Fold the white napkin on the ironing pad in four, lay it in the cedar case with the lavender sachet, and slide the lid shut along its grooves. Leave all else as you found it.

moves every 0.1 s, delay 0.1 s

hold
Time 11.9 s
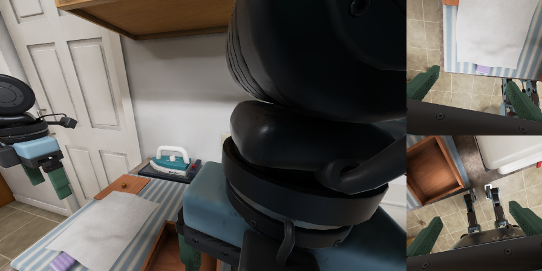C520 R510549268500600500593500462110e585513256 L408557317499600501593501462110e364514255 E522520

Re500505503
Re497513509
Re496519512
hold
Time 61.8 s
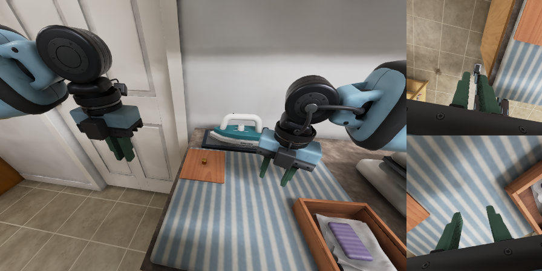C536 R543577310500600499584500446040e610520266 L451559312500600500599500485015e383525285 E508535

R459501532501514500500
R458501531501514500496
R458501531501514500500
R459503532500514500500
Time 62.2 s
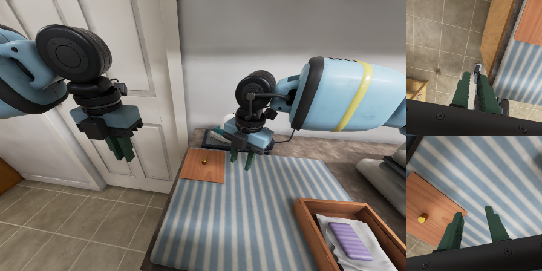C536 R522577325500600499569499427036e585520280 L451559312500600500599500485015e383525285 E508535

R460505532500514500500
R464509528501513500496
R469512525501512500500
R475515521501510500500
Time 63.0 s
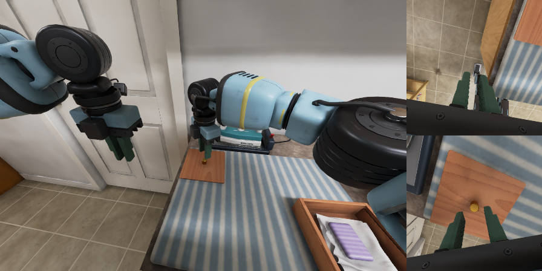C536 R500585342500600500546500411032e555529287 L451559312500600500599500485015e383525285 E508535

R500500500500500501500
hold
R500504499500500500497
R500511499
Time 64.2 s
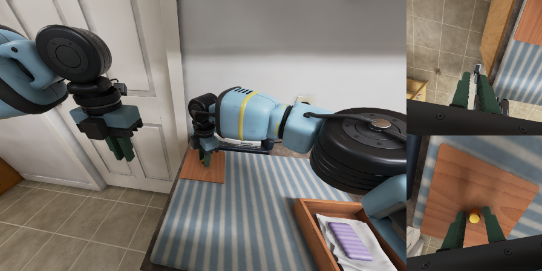C536 R500595342500600500546500411029e555533287 L451559312500600500599500485015e383525285 E508535

hold
hold
hold
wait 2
R500491500
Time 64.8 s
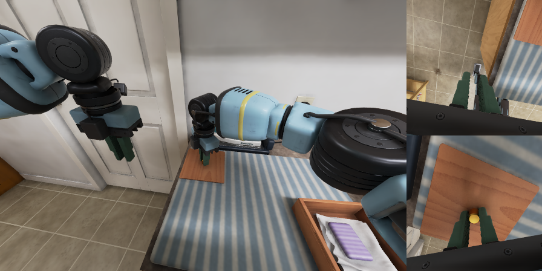C536 R500595342500600500546500411017e555533288 L451559312500600500599500485015e383525285 E508535

R501482499
R505475494
R510475488
R515475483
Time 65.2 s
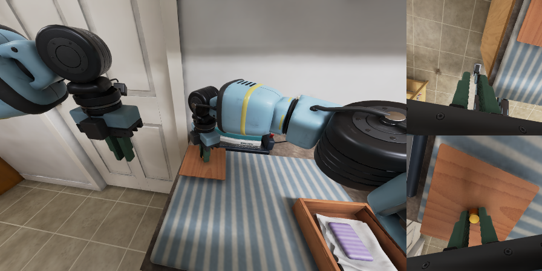C536 R501588340500600500546500411017e557529287 L451559312500600500599500485015e383525285 E508535

R517478481
R514482483
R510488487
R505494493
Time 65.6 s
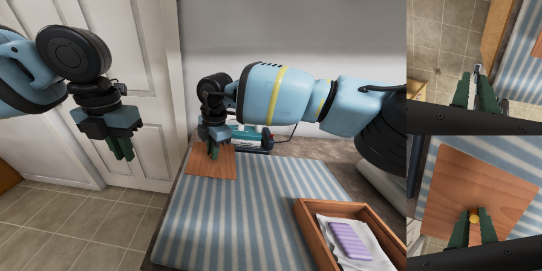C536 R507579333500600500546500411017e567522285 L451559312500600500599500485015e383525285 E508535

hold
hold
hold
hold
hold
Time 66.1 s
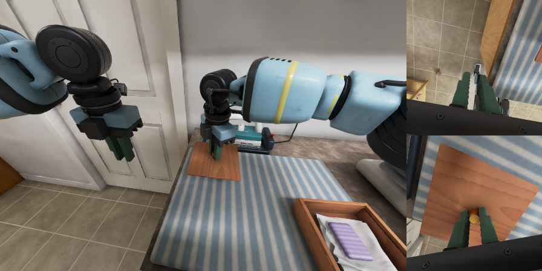C536 R509577331500600500546500411017e570521284 L451559312500600500599500485015e383525285 E508535

B497498500
B488493500
B476485499
B465477498
B457472497
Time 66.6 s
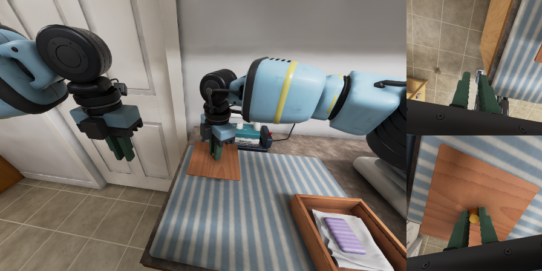C536 R509578331500600499546499411017e570520283 L451560312500600499599500485015e384524284 E508535

B453469497
B453469498
B457472498
B465478498
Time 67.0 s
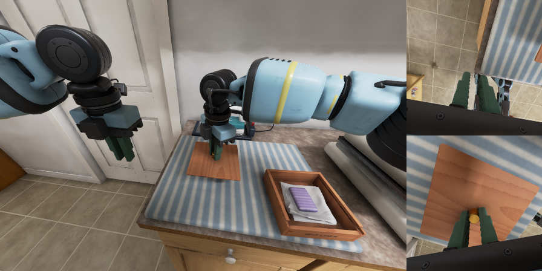C536 R509578332500600500546500411017e570521284 L451559312500600500599500485015e383525285 E508535

B476484499
B488492500
hold
hold
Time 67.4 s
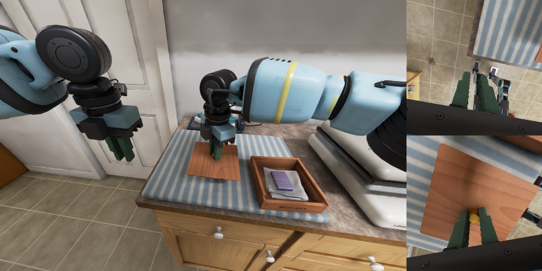C535 R508577332500600500546500411017e569521285 L451559312500600500599500485015e382525286 E508535

hold
hold
hold
hold
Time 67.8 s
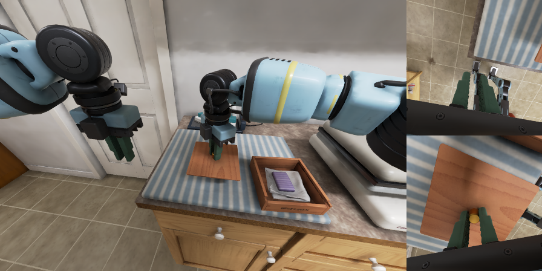C536 R509577331500600500546500411017e570521284 L451559312500600500599500485015e383525285 E508535

hold
R508500491
R517500480
R525499471500499500500
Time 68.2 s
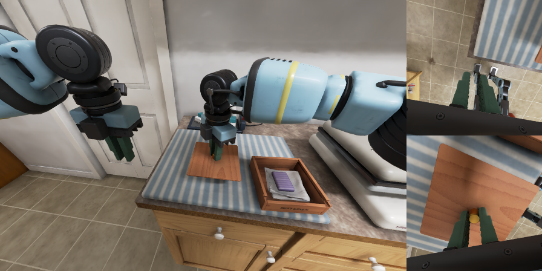C536 R510578330500600500546500411017e572520283 L451559312500600500599500485015e383525285 E508535

R530499465
R532499462500499500500
R532500462
R532500462499499500500e539493478
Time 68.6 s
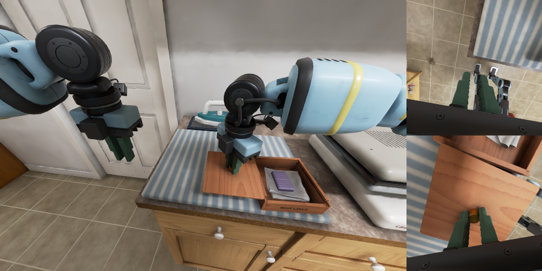C536 R522578316500600500547500412017e589517278 L451559312500600500599500485015e383525285 E508535

R532500462499498500500
R532500462
R533500461
R532500462500499499500
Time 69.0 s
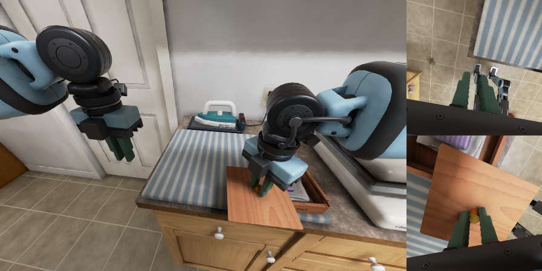C536 R537578297499600500549500413017e610516264 L451559312500600500599500485015e383525285 E508535

R532500462e533501468
R532500462499499500500e533504465
R531500464499498500500e531506464
R527505471
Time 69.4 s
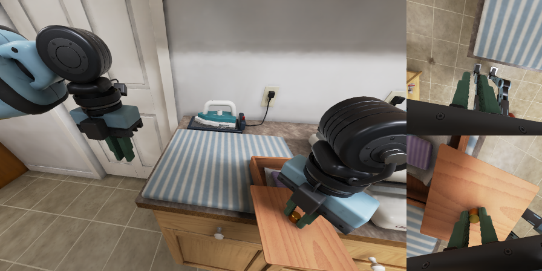C536 R549578283500600500550500413017e621517254 L451559312500600500599500485015e383525285 E508535

R521509481
R513513493
R505514502
R501509504
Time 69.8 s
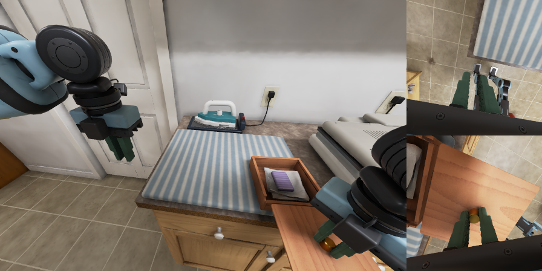C536 R558582274500600500551500414017e630522244 L451559312500600500599500485015e383525285 E508535

R500503502
hold
hold
R499500505
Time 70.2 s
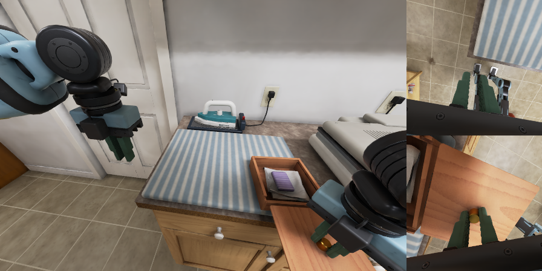C536 R559584275500600500551500414017e630523244 L451559312500600500599500485015e383525285 E508535

R499500509500499500500
R499501509
R500501508
R500501506
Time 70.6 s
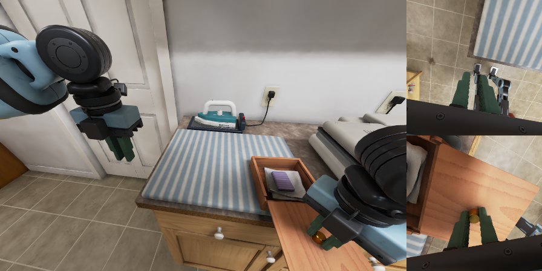C536 R558584278500600500552500414017e629523246 L451559312500600500599500485015e383525285 E508535

R500501505
R500501507
R501500509
R501500510
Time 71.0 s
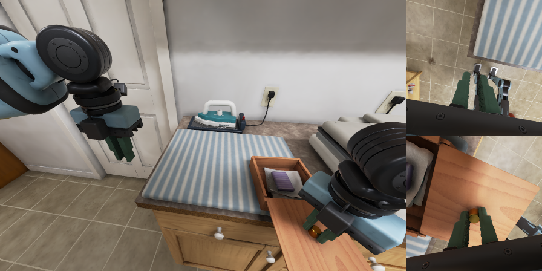C536 R559585281500600500552500414017e628524247 L451559312500600500599500485015e383525285 E508535

R501500513
R501500520e494496507
R502500526
R502500526
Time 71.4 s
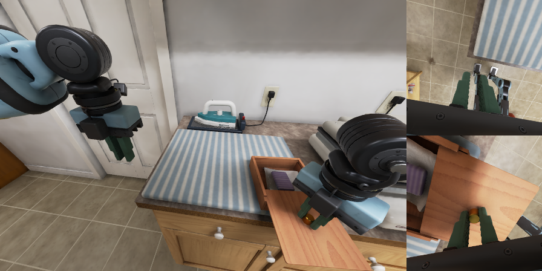C536 R559585288500600500552500414017e626523250 L451559312500600500599500485015e383525285 E508535

R501500521500500500510
R501500512500500500505
hold
hold
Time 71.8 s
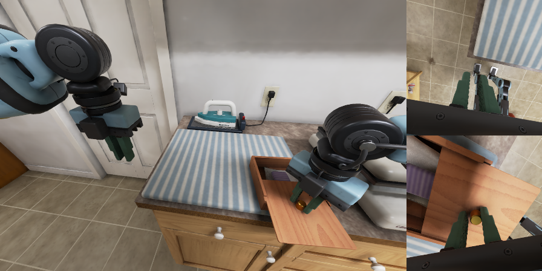C536 R560585296500600499552499414022e624523253 L451559312500600500599500485015e383525285 E508535

hold
hold
R500500500500504500500
R499500500500509500500
R499500501501513500500
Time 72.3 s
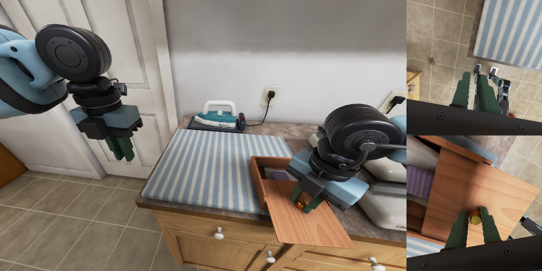C536 R560585296500600499550500413022e624523253 L451559312500600500599500485015e383525285 E508535

R499500501501516500500
R499500501500518500500
R499500502500518500500e497495501
R500501505500518500500
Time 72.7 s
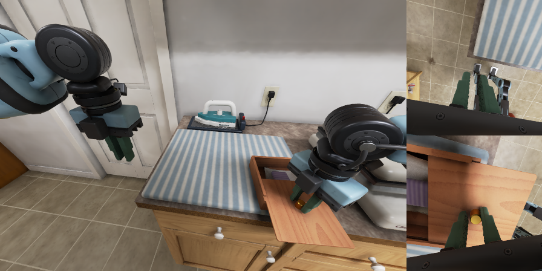C536 R559585296500600500529500404022e624523253 L451559312500600500599500485015e383525285 E508535

R500500508500517500500
R500500511500517500500
R501500514500516500500
R501500518500510500500
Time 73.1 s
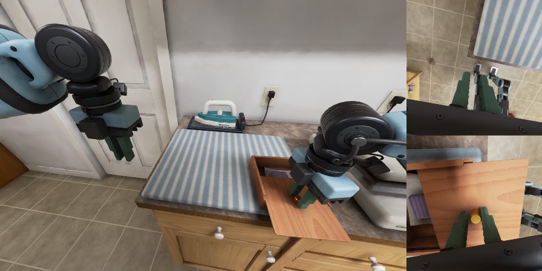C536 R559585299500600500503500400022e622522255 L451559312500600500599500485015e383525285 E508535

R501500522500504500500
R502501526
R502501527e490499511
R502500524
